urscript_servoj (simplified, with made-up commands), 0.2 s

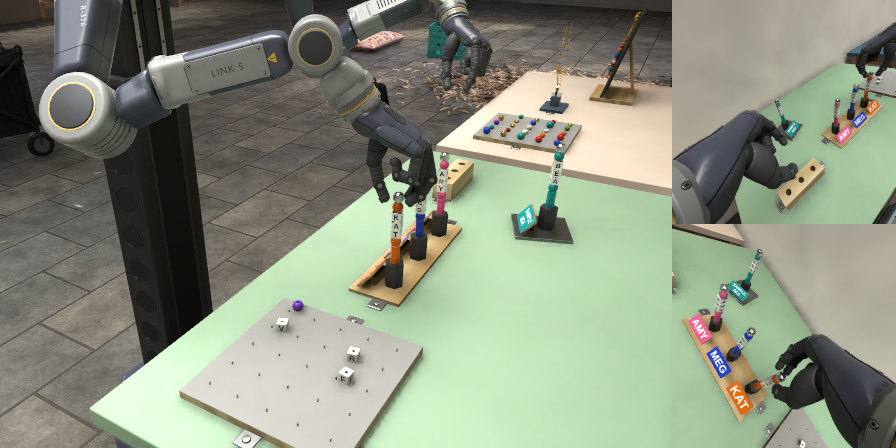R joints 44 37 -72 94 32 -67 5, 520 -113 147, 0 -1 -100, 88 47 -1, 21, tips 15 29 125, 24 64 126, 6 64 126, -10 42 63, -22 39 57. L joints 68 24 -35 95 62 -92 -30, 451 302 205, 1 -41 -91, -93 33 -15, 18, tips 15 -23 124, 15 -71 126, 6 -43 74, -10 -40 66, -21 -39 59. Torso joints 704. Base. Camera 823 -792 487, -45 76 -47, 86 51 0
right: servoj([0.7760, 0.6395, -1.2522, 1.6360, 0.5662, -1.1718, 0.0850])
right: rq_move(200)
right: set_thumb([0.015, 0.029, 0.125])
right: set_index([0.024, 0.064, 0.126])
right: set_middle([0.006, 0.064, 0.126])
right: set_ring([-0.010, 0.042, 0.063])
right: set_little([-0.022, 0.039, 0.057])
left: servoj([1.1782, 0.4187, -0.6145, 1.6517, 1.0812, -1.6015, -0.5317])
left: rq_move(206)
left: set_thumb([0.015, -0.023, 0.124])
left: set_index([0.015, -0.071, 0.126])
left: set_middle([0.006, -0.043, 0.074])
left: set_ring([-0.010, -0.040, 0.066])
left: set_little([-0.021, -0.039, 0.059])
set_torso([0.704])
set_base([0.000, 0.000, 0.0000])

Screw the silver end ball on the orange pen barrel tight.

right: servoj([0.7824, 0.7760, -1.2642, 1.4945, 0.9968, -1.1365, -0.4383])
right: set_middle([0.006, 0.065, 0.126])
right: set_ring([-0.010, 0.042, 0.065])
right: set_little([-0.021, 0.039, 0.058])
left: servoj([1.1779, 0.4203, -0.6142, 1.6524, 1.0818, -1.6025, -0.5300])
left: rq_move(207)
left: set_index([0.015, -0.070, 0.125])
left: set_little([-0.021, -0.039, 0.060])
set_base([0.000, 0.000, -0.0001])
